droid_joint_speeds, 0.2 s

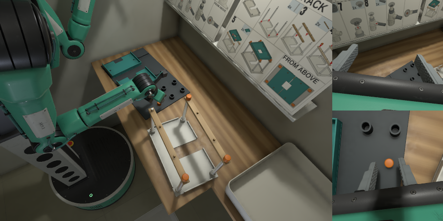R joints -16 -10 -5 113 -1 -71 158, 448 -139 874, 45 17 -88, 36 -93 1, 41. L joints 15 -4 2 135 25 -93 157, 556 155 1233, 75 -45 -48, -54 -84 -6, 110. Torso joints 848. Base. Camera 137 -609 1610, 34 44 -83, 84 -54 6

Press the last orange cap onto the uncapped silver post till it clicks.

[0.00, 0.00, 0.00, 0.00, 0.00, 0.00, 0.00, 0.63, 0.00, 0.00, 0.00, 0.00, 0.00, 0.00, 0.00, 0.00, 0.000, 0.000, 0.000, 0.00]
